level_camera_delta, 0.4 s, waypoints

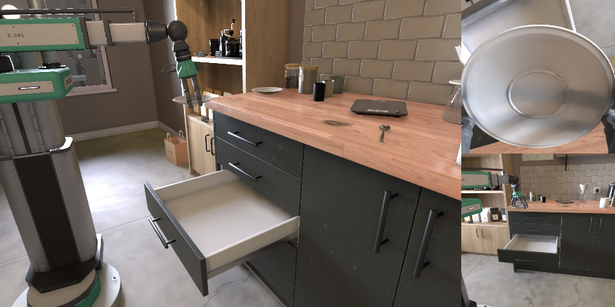R -145 200 1073, 16 99 3, -17 0 98, 126, tips 19 -79 143, 18 80 142, -18 78 143, -18 -80 143. Camera 1149, -1 36 93, 100 3 0

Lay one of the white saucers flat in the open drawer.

R497501499500500500500t500514505i500475508m501478507r501527508
